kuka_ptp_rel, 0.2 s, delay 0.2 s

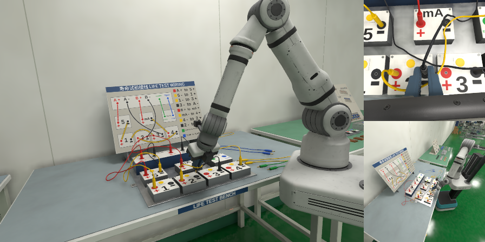R joints -43 27 130 -75 34 138, 463 211 93, 51 -27 -82, -45 -89 1, 11. Torso joints 512. Base. Camera 33 874 421, 58 -79 -19, -81 -58 -7

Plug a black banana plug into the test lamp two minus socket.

PTP_REL {A1 -0.35, A2 0.93, A3 0.03, A4 -1.07, A5 -0.10, A6 1.68}
GRIP(0.0)
